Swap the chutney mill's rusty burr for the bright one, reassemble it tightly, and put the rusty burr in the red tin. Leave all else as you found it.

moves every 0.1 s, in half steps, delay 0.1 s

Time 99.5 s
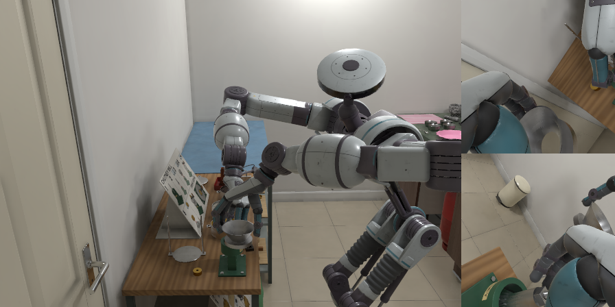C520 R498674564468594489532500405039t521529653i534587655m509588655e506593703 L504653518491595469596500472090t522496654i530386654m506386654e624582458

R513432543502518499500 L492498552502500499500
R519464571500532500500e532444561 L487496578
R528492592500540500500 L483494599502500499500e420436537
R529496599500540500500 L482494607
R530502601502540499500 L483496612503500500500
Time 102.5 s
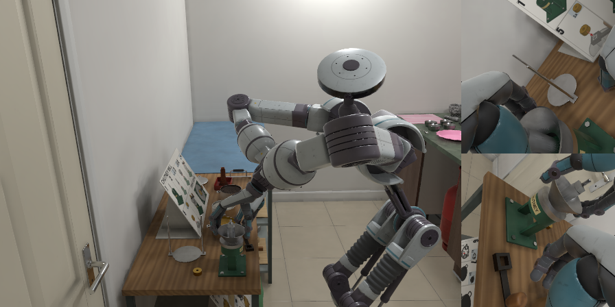C520 R512699608472594521440500420042t521527653i534589655m509589655e510609722 L498683564488596475596504472090t521497654i530387655m506387654e574574479

L497502502498500491500
L500502500t501489501i499508501
L502502499t500496500i500503500m500501500
Lt500501500i501500500m500499500
Li501500500
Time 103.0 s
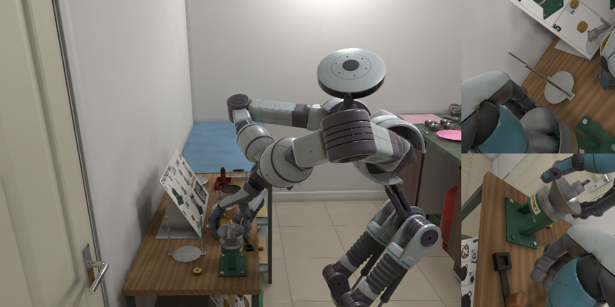C520 R512699608472594521440500420042t521527653i534589655m509589655e510609722 L498683564493596474596500472091t521498654i530386654m506387654e572572481

Lt500501500i500499500m500498500
hold
Lt500502500i499497500m500497500
Lt500507500i500493500m500492500
Lt501511499i500488500m500490500
Lt501511498i500490499m500488500
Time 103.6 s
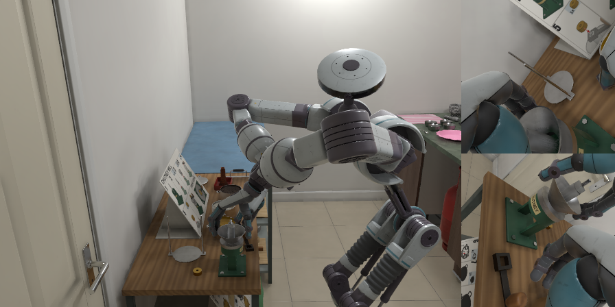C520 R512699608472594521440500420042t521527653i534589655m509589655e510609722 L498684564493596474596500472105t521504653i530379654m506380655e572572481

Li500494499
Lm500495500
hold
hold
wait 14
L500490500
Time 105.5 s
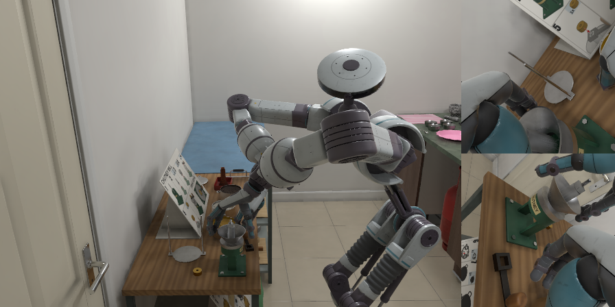C520 R512699608472594521440500420042t521527653i534589655m509589655e510609722 L498684564493596474596500472119t522513651i530370653m506370655e572572481

L500474500
R500500500 L500446500
L500424500
L500404497e546446500
L503400488e557452492
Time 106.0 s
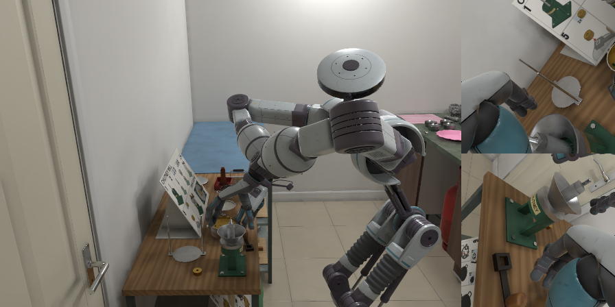C520 R512699608472594521440500420042t521527653i534589655m509589655e510609722 L498669564492596474596500472119t522513651i530370653m506370655e579564481

L506420455e576474471
L512448420e593504451
L515472395e602530439
L516480389e605542439
L516488389e601552444
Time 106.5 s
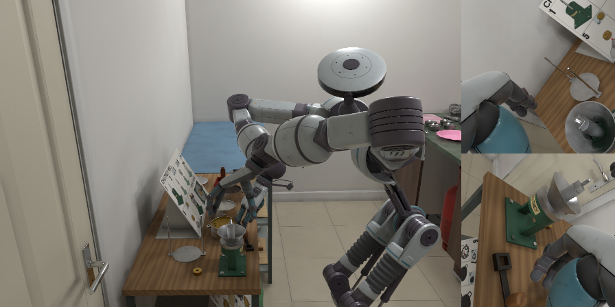C520 R512699608472594521440500420042t521527653i534589655m509589655e510608722 L500656545492596474596500472119t522513651i530370653m506370655e602565469

L517486391e600558450
L517484391e597562455
L517486391e591568460
L516486389e583576466
L515486392
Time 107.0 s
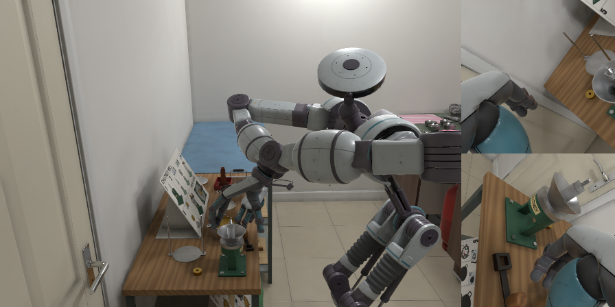C520 R512699608472594521440500420042t521527653i534589655m509589655e510608722 L504652517492596474596500472119t522513651i530370653m506370655e626583457

L514488401
L511488413
L509492437
L507494459
L503496480
